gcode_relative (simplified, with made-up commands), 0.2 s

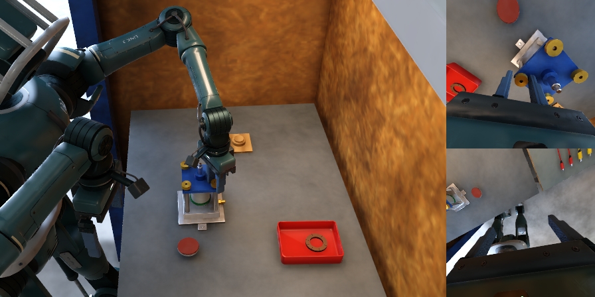R 299 -186 366, 0 0 -100, 0 -100 0, 110. L 437 186 135, -1 0 -100, -68 73 0, 34. Base. Camera 610 -768 1105, -12 74 -66, 98 17 2

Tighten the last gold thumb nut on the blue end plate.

T2 G91 G1 X0.0 Y0.0 Z0.0 A0.0 B0.0 C-0.3 S0.0
